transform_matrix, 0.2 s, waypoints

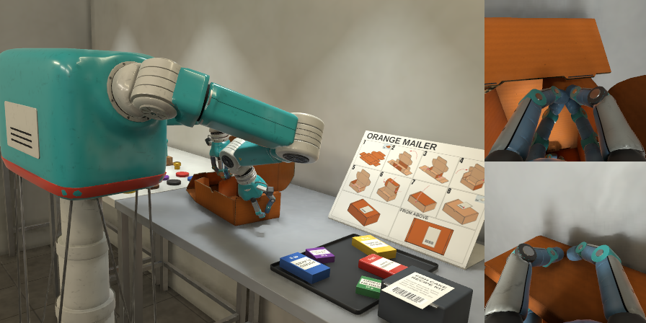R 473 -177 28, 50 -7 -86, -52 78 -36, 12, tips 0 -12 120, 12 0 120, 0 13 120, -11 0 120. L 533 55 82, 18 -4 -98, 83 54 13, 8, tips 0 10 124, 4 0 120, 0 -11 124, -9 0 123. Base. Camera -454 -991 448, 70 68 -21, 71 -71 4
right matrix: -0.698 -0.515 0.497 0.473 -0.625 0.777 -0.074 -0.177 -0.348 -0.362 -0.865 0.028; gripper: 0.012; thumb: 0.000 -0.012 0.120; index: 0.012 0.000 0.120; middle: 0.000 0.013 0.120; ring: -0.011 0.000 0.120
left matrix: -0.528 0.830 0.178 0.533 0.840 0.542 -0.036 0.055 -0.126 0.131 -0.983 0.082; gripper: 0.008; thumb: 0.000 0.010 0.124; index: 0.004 0.000 0.120; middle: 0.000 -0.011 0.124; ring: -0.009 0.000 0.123
base: 0.000 0.000 0.000

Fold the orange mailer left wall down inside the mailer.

right matrix: -0.696 -0.525 0.490 0.474 -0.634 0.769 -0.078 -0.176 -0.336 -0.365 -0.868 0.028; gripper: 0.000; thumb: -0.001 0.011 0.102; index: -0.022 0.000 0.088; middle: -0.002 -0.021 0.088; ring: 0.022 0.000 0.088
left matrix: -0.532 0.830 0.166 0.530 0.839 0.543 -0.028 0.057 -0.114 0.124 -0.986 0.084; gripper: 0.005; thumb: 0.000 0.010 0.123; index: 0.042 0.000 0.130; middle: 0.000 -0.009 0.123; ring: -0.008 0.000 0.123
